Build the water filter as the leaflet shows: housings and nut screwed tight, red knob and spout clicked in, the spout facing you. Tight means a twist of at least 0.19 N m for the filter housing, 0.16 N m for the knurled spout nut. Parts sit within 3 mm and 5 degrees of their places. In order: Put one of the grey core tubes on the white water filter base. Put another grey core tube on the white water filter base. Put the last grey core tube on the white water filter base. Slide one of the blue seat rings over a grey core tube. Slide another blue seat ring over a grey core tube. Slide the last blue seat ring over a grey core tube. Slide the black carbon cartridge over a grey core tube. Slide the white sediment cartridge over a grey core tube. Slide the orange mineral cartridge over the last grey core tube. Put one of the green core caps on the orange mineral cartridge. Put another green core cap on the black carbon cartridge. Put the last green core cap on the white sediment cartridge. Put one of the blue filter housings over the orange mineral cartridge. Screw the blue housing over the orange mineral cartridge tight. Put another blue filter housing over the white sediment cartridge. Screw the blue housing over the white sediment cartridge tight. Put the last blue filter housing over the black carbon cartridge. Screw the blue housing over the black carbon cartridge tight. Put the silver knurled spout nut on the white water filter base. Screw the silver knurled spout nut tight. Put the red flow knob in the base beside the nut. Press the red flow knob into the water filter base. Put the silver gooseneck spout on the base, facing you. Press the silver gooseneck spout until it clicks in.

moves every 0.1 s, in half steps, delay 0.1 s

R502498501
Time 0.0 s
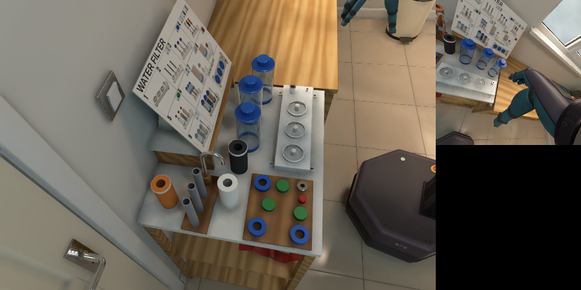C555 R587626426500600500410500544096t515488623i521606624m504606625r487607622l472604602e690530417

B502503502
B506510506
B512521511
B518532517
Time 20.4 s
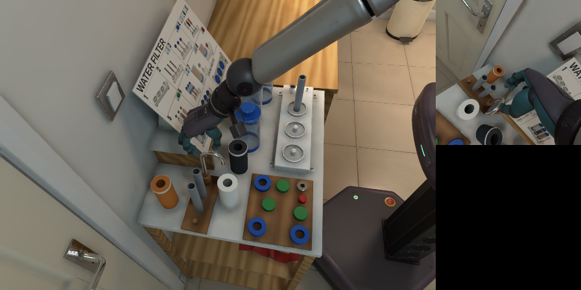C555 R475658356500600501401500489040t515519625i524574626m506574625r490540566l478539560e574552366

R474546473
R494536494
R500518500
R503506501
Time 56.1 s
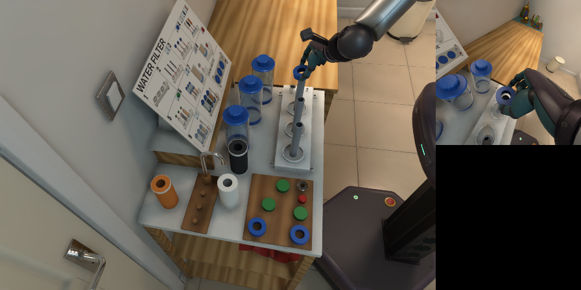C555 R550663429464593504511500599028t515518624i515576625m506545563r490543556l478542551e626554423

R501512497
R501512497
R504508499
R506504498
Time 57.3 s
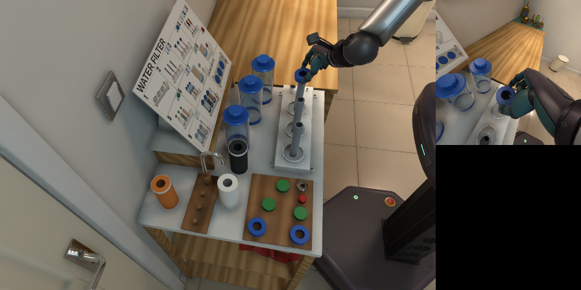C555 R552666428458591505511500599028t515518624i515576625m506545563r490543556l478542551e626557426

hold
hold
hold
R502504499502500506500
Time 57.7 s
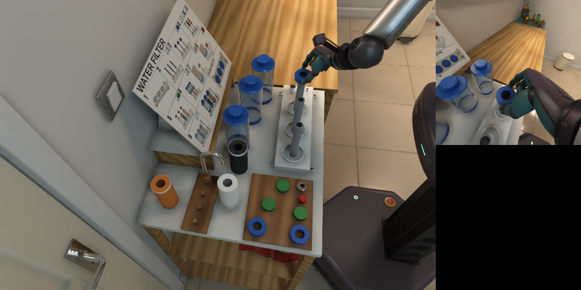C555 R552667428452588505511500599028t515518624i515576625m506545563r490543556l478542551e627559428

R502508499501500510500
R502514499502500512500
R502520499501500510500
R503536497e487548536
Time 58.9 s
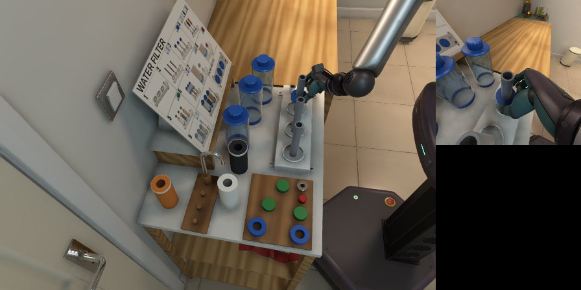C555 R552692428446584506511500599028t515518624i515576625m506545563r490543556l478542551e618587443

R504554499t500517497i502483497
R502532499t500506499i501494499
R502514499498502501500t500499500i500501500
Rt501497500i500503500
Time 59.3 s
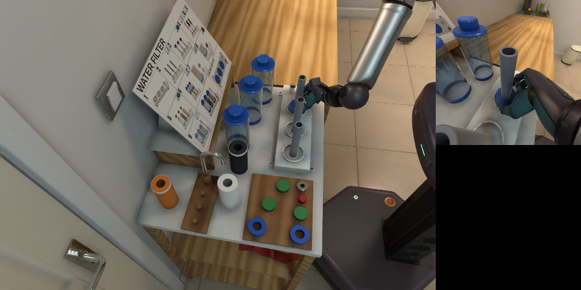C555 R552702428447584506511500599028t514517624i515576625m506545563r490543556l478542551e614597446

Rt500495500i500504500
R501500497t500490500i500509500m500499505r500498503l501498503
Ri500511500m500498507r500497504l500499503
Rt500495500i500510500m500499509r500498506l500499504
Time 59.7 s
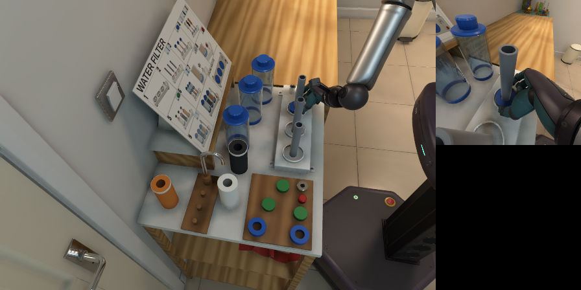C555 R552703428446584506511501599035t515512624i515580625m506544564r490543556l478542551e614597446

Rt501500500i500501500m500500506l500499502
Rt500501500m500501504r500500502l501498504
R501494497t500501500i500497500r500500502
R502474499i500498500m500500502r500500502l501499503
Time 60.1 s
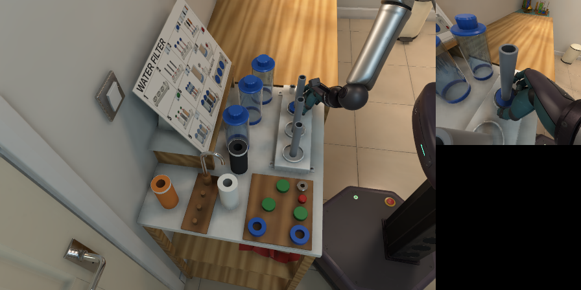C555 R552703428446584505511501599043t515508624i515587625m506543573r490541562l478540556e614597446

R502448499m500500501r500500502
R502414499r500500502l500500502e529418480
R501388497r500500502e542392467
R502372499e554374453
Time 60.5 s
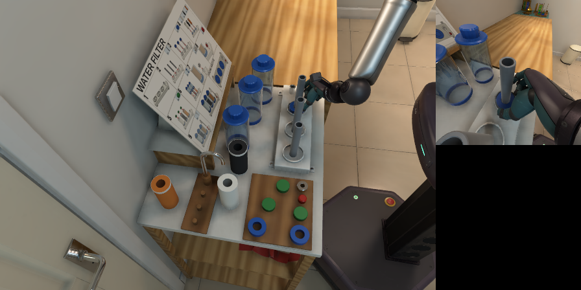C555 R552696428446584505511501599042t515508624i515585625m506544574r490540564l479539559e616590444

R501366496e556364435
R497366484e550368422
R489372466e537378414
R476396434e501410426
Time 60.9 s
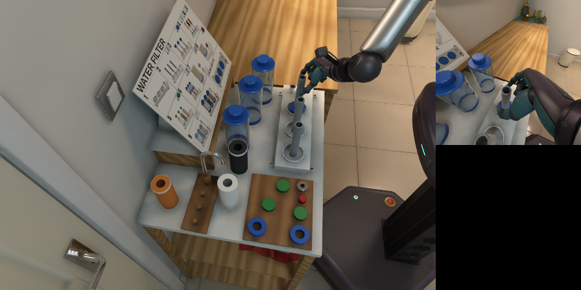C555 R551673428446584506512501599042t515508624i515585625m506544574r490540566l478539560e625568435

R465428406500498500500e460446444
R454466387500496500500e414486470
R451494379t500499500i500501500e381514485
R450514375500496500500e357534488
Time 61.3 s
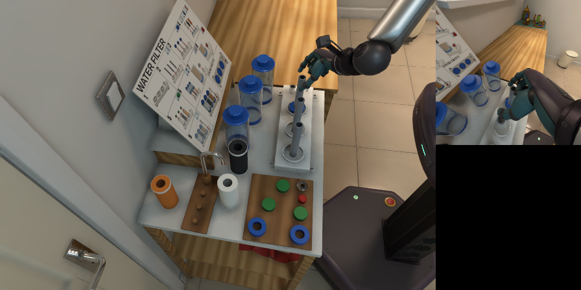C555 R546659414446584505511501599042t515508624i515585625m506544574r490540566l478539560e621556424

R451522373500496500500e348544479
R451524373500496500500e349550464
R452524375502496499500e355552451
R452524375500496500500e363552438
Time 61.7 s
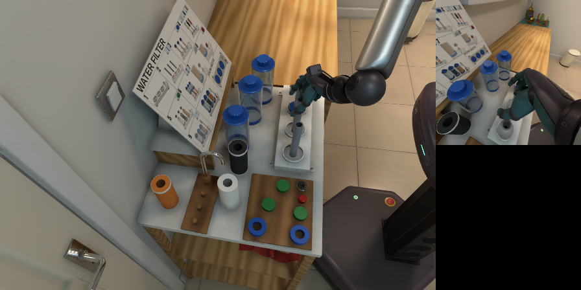C555 R538662393446584504509500600043t515507624i515586625m506544574r490540566l478539560e596563421

R452522375500496500500i500501500e375552428
R452524375500496500500e385552420
R452524375t500499500e395554413
R452524375500496500500e407554409
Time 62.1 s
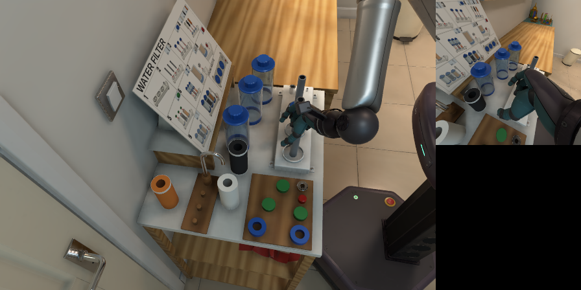C555 R529666371446584504507500600043t515507624i515587625m506544574r490540566l478539560e574572409

R452522375500496500500e418552405
R452522375500496500500e427552402
R453522377500496500500t500499500i500501500e437550399
R453526377500496500500e445552398
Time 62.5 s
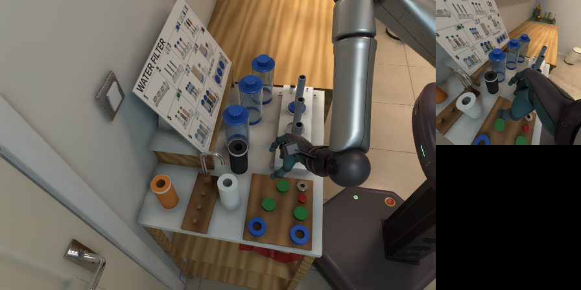C555 R520670350447585503505500600044t515507624i515587625m506544574r490540566l478539560e559581393

R455536382500496500500
R463560401
R473586425
R486606456498498501500
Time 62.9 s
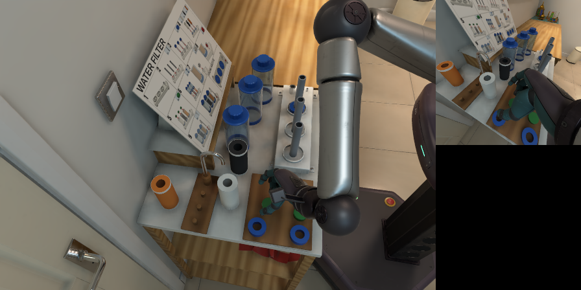C555 R512677329447585502503499600045t515506624i515588625m506544574r490540566l478539560e550590375

R494610483
R499594498e486568477
R503572503e491556491
R504542501e495534491
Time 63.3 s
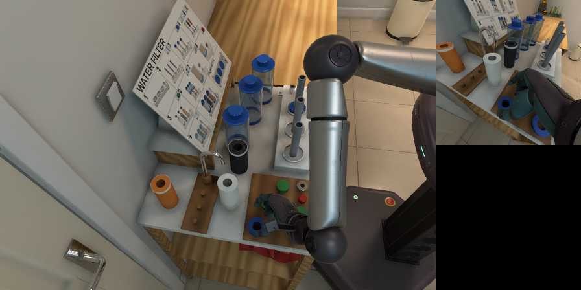C555 R510695323447585502502499600045t515506624i515588625m506544574r490540566l478539560e546603366

R503520501e497518499
Re499504498
hold
hold
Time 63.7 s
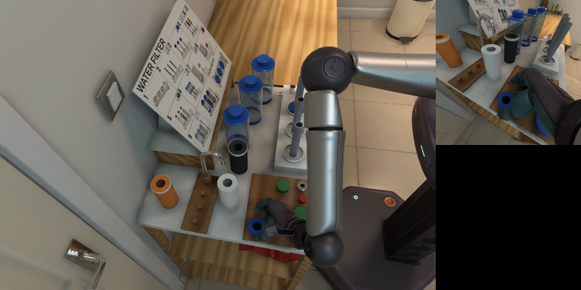C555 R510701323447585501502500600045t515506624i515588625m506544574r490540566l478539560e545607365

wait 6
R503498503
hold
hold
hold
hold
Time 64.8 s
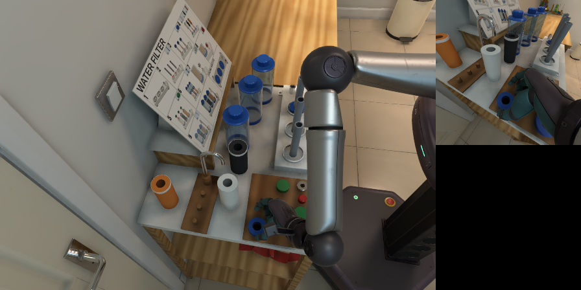C555 R510700324447585501502500600045t515506624i515588625m506544574r490540566l478539560e545607366

R503516503t500503500i500497500
R504534505t501508500i501492500m500500498r500500498l500501498
R504550505t500503500i500497500m499500500r500499500l501500500
R503548503t501510500i501491500m500500498r500500498l501501498
R503532501t500503500i500495500m500500501r500500501l500500501
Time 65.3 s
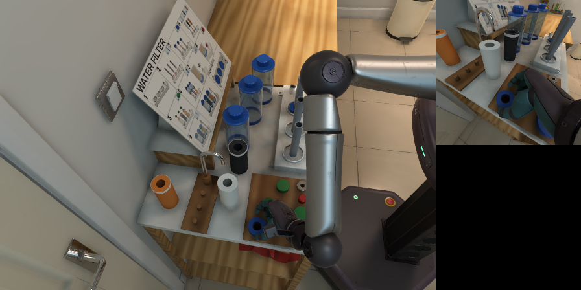C555 R510705324447585501502500600037t515511624i515582625m506544573r490540565l479539559e545610365

R503514501498502501500t500503500
R503502501498500501500t499503500i499495500
R503500501500500500500i499500500
Rt500501500i500499500
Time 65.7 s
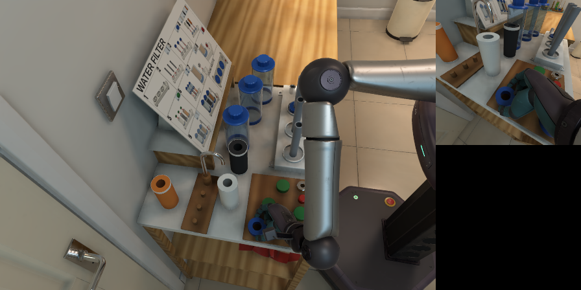C555 R510709324447585501503500600031t515515624i515577626m506544574r490540566l478539560e545613364

R501498502500500500500t501508499i501491499m500500499r500500499l501500499
Rt501516497i502482496m500500497r500500497l501500497
Rt501521496i502478495
R503498501m500500497r500500497
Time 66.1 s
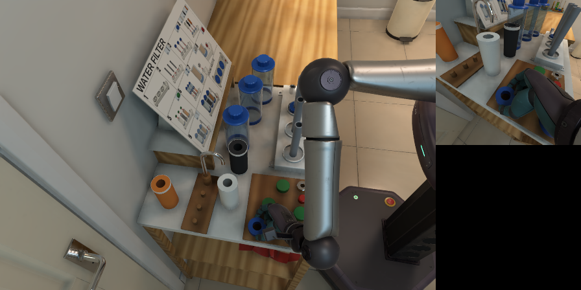C555 R510709324447585501502500600028t515516624i515576625m506544573r490540565l479539559e545613364

Rt501523495i502478495m500500497r500500497l501500498
Rm500500497l501501498
R503494501m500500497r500500497l501501498
R503474501i504478495m500500497r500500497l500500498
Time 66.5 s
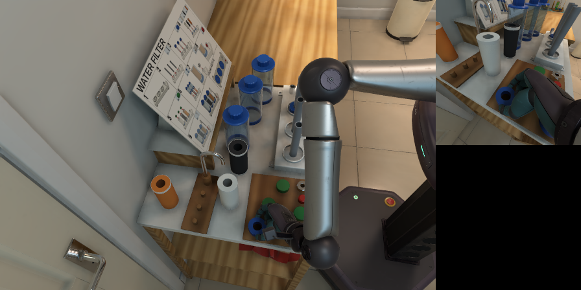C555 R510709324447585501502500600027t515517624i514575625m506544569r490540561l479539556e545613364

R502448506
R503416520t501522496m500500497r500501497l500500498
R506396542e514426554
R507394571499500498500e523416583
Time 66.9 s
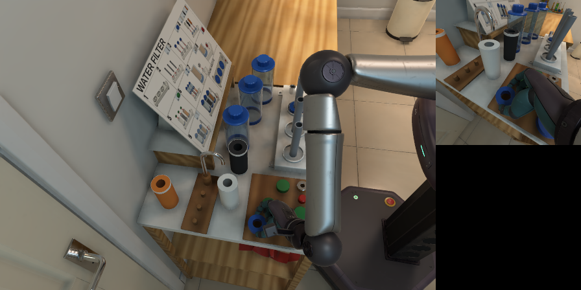C555 R510703325447585501502500600027t515517624i515575625m506544566r490540558l479540553e545608366

R509406598500498494500m500501498r499501499l500501499e534418603
R511424616501496491500e543420612
R513436627501496491500e554424613
R518444629501496491500r500502499l500501499e564428609
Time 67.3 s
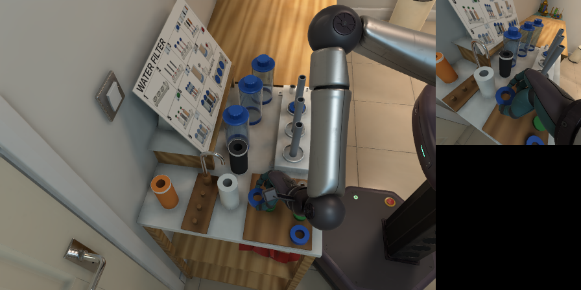C555 R511686339449586500501500600028t515517624i515575625m506545563r490542557l479541552e551593382

R524444629500496494500e575428606
R533444626500496494500e586428600
R541444623502498493500e595428595
R550444620501498491500
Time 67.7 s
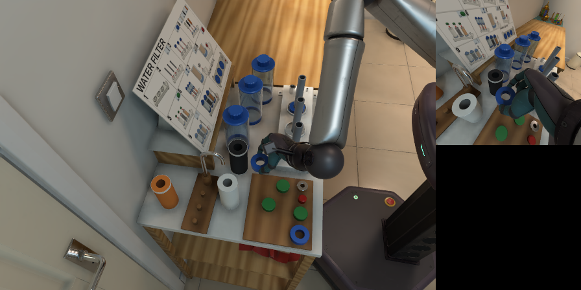C555 R515677361453588499498500600028t515517624i515575625m506545563r490543556l478542551e563581401

R559444615501496491500
R570444610499496492500
R579446604499496492500e642424552
R584446601499498492500e650428539
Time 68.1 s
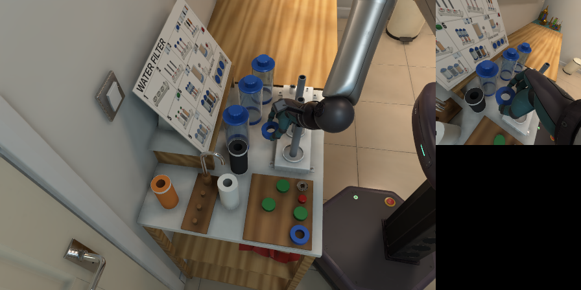C555 R524667381458591499496500600028t515517624i515575625m506545563r490543556l478542551e582567414

R585450598501496491500e656432524
R583462592502496493500e647442512
R576480582502496493500e626460506
R555508558
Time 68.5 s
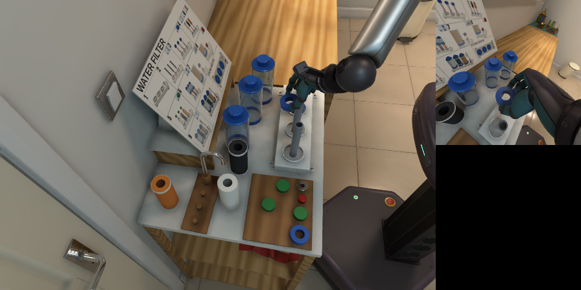C555 R538659398462593498494500600028t515517624i515575625m506545563r490543556l478542551e608556420

R530530532
R512532511
R503520503
hold
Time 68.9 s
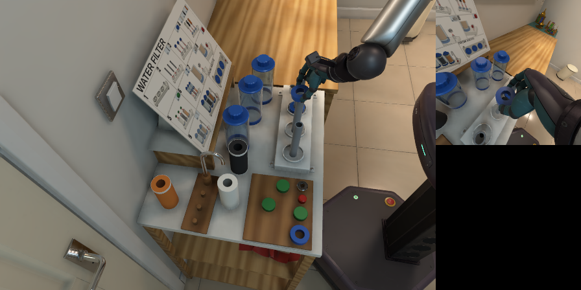C555 R545662406464593498493500600028t515517624i515575625m506545563r490543556l478542551e616555422

R502500499
hold
hold
hold
hold
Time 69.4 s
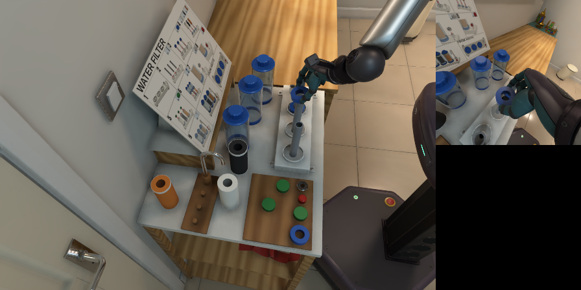C555 R545663406464593498493500600028t515517624i515575625m506545563r490543556l478542551e616556422

hold
hold
hold
R501500497
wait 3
R502500499
R502504499498500501500
R503508497
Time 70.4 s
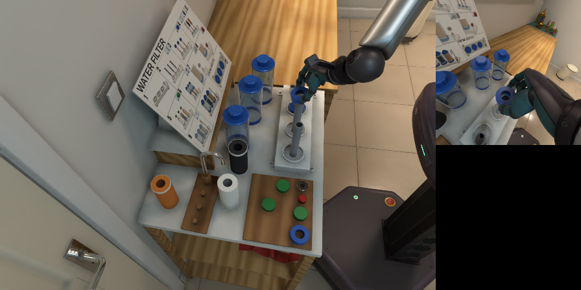C555 R545663406464593498493500600028t515517624i515575625m506545563r490543556l478542551e615556423

R503512497
R503512497498500501500
R504510499
hold
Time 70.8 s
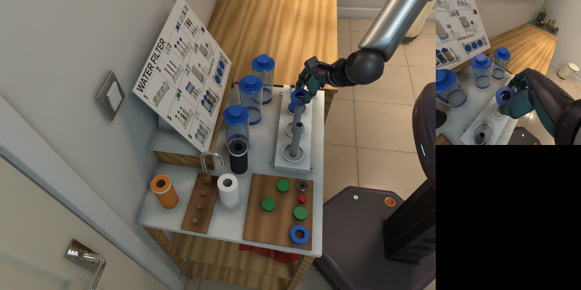C555 R545665405464593497493501600028t515517624i515575625m506545563r490543556l478542551e614557424

R506500500
R508500499
R510500499
R508502499499500504500
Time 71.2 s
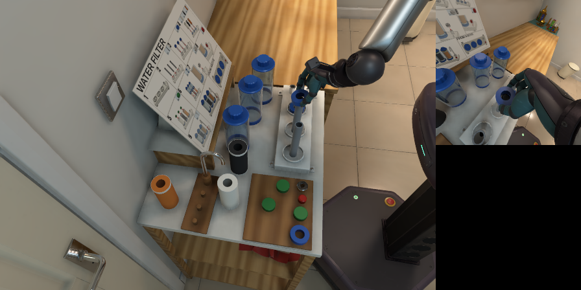C555 R546666405464593496493501600028t515517624i515575625m506545563r490543556l478542551e614558424

R509504501499500511500
R507508502499500517500
R508508499499500522500
R506506498499500517500
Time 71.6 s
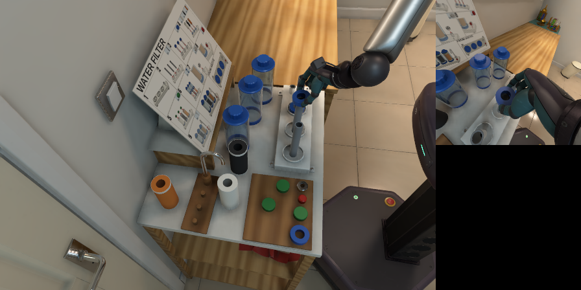C555 R547667405458591496493501600028t515517624i515575625m506545563r490543556l478542551e615559425

hold
hold
hold
R502504499500502506500
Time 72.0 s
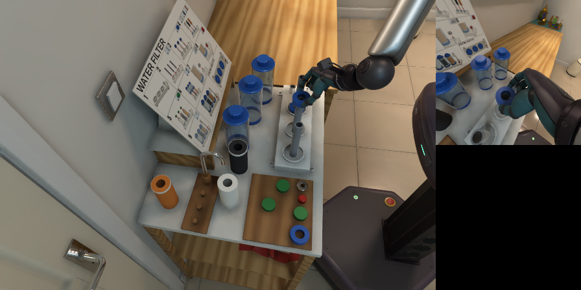C555 R547667405453588496493501600028t515517624i515575625m506545563r490543556l478542551e615561427

R502508499499502511500
R502514499497500511500
R502520499499500509500
R504536499500500506500
